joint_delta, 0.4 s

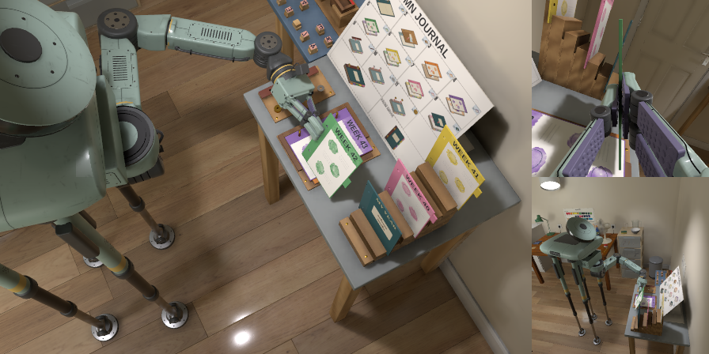R joints -95 82 102 115 9 53 76, 641 28 915, 29 -96 -4, -89 -28 37, 2. Torso joints 618. Base. Camera 425 -567 2198, 5 37 -93, 98 -22 -3

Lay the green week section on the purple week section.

R541614569418394546245498 T502 B500500500
